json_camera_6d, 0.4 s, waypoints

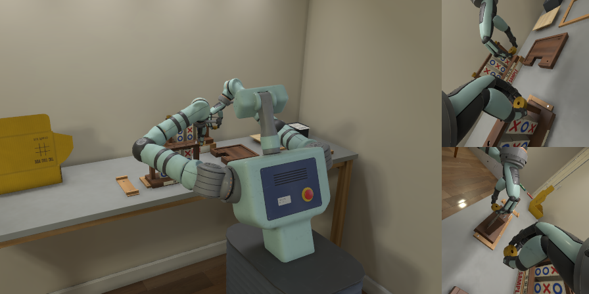R -29 -97 1797, -2 94 34, -92 12 -37, 19, tips 12 22 104, 18 54 106, 3 53 105. L -85 -22 1686, -3 94 34, 11 34 -93, 19, tips 12 -24 105, 18 -56 106, 3 -54 105. Base. Camera 1526, 2 -94 -34
{"right": {"position": [-0.029, -0.097, 1.797], "rotation": [0.386, 0.319, -0.865, -0.922, 0.116, -0.369], "gripper": 0.019, "thumb": [0.012, 0.022, 0.104], "index": [0.018, 0.054, 0.106], "middle": [0.003, 0.053, 0.105]}, "left": {"position": [-0.085, -0.022, 1.686], "rotation": [0.993, -0.014, 0.115, 0.113, 0.342, -0.933], "gripper": 0.019, "thumb": [0.012, -0.024, 0.105], "index": [0.018, -0.056, 0.106], "middle": [0.003, -0.054, 0.105]}, "base": [0.000, 0.000, 0.000]}

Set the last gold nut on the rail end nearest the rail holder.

{"right": {"position": [-0.081, -0.074, 1.740], "rotation": [0.631, 0.268, -0.728, -0.776, 0.200, -0.598], "gripper": 0.004, "thumb": [0.013, 0.033, 0.101], "index": [0.017, 0.046, 0.103], "middle": [0.003, 0.051, 0.104]}, "left": {"position": [-0.169, -0.032, 1.634], "rotation": [0.939, -0.095, 0.332, 0.345, 0.321, -0.882], "gripper": 0.004, "thumb": [0.013, -0.034, 0.101], "index": [0.018, -0.048, 0.104], "middle": [0.004, -0.052, 0.104]}, "base": [0.000, 0.000, 0.000]}
